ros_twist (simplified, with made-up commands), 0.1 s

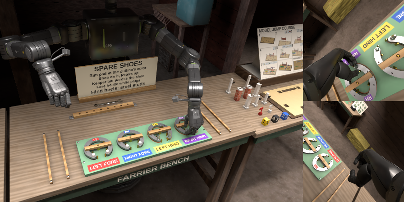R 524 -357 301, 0 1 -100, 94 35 0, 10, tips 17 29 106, 17 65 108, 7 43 74, -10 40 66, -22 39 59. L 584 217 58, -38 4 -92, -92 8 38, 19, tips 15 -30 125, 24 -64 125, 6 -64 125, -10 -40 66, -22 -39 60. Base. Camera 1368 -402 920, -72 37 -59, 40 91 7

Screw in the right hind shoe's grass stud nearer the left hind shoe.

right_twist: {linear: {x: 0.000, y: 0.000, z: 0.000}, angular: {x: 0.00, y: 0.00, z: 0.00}}
right_gripper: {position: 0.010}
right_thumb: {thumb_x: 0.000, thumb_y: 0.000, thumb_z: 0.000}
right_index: {index_x: 0.000, index_y: 0.000, index_z: 0.000}
right_middle: {middle_x: 0.000, middle_y: 0.000, middle_z: 0.000}
right_ring: {ring_x: 0.000, ring_y: 0.000, ring_z: 0.000}
right_little: {little_x: 0.000, little_y: 0.000, little_z: 0.000}
left_twist: {linear: {x: 0.001, y: 0.005, z: 0.000}, angular: {x: 0.01, y: 0.00, z: 2.10}}
left_gripper: {position: 0.019}
left_thumb: {thumb_x: 0.000, thumb_y: 0.000, thumb_z: 0.000}
left_index: {index_x: 0.000, index_y: 0.000, index_z: 0.000}
left_middle: {middle_x: 0.000, middle_y: 0.000, middle_z: 0.000}
left_ring: {ring_x: 0.000, ring_y: 0.000, ring_z: 0.000}
left_little: {little_x: 0.000, little_y: 0.000, little_z: 0.000}
cmd_vel: {linear: {x: 0.000, y: 0.000}, angular: {z: 0.00}}
